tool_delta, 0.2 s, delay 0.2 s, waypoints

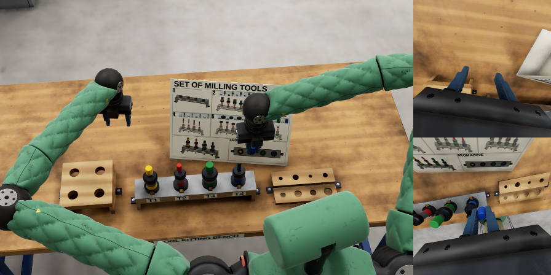R 143 1400 934, 0 100 0, 99 0 13, 17. L -305 1474 1095, 0 100 0, 100 0 -3, 59. Base. Camera 2426, 0 82 57, 100 0 0

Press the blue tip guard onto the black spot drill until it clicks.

R476454514500500500483 L500500500500499500500 B500500500
